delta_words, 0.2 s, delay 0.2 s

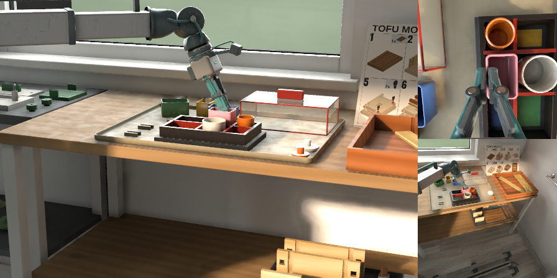R 38 386 1715, 40 91 -15, -36 0 -93, 2. Base. Camera 467, 0 27 96, 100 0 0

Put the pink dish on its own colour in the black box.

R down 12 close 2
